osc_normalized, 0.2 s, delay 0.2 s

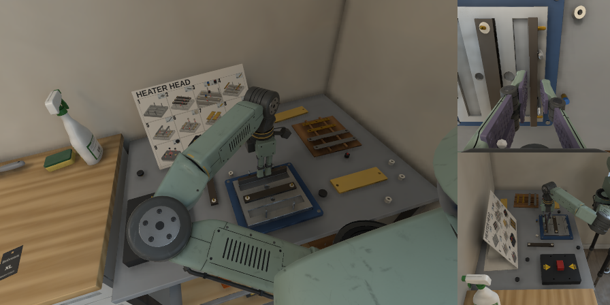R 604 40 919, 0 0 -100, 100 0 0, 18. Base. Camera 160 205 1459, 71 -10 -69, -25 -96 -11

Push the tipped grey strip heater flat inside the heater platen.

[0.000, 0.000, -0.026, 0.000, 0.000, 0.000, 0.70, 0.000, 0.000, 0.000]
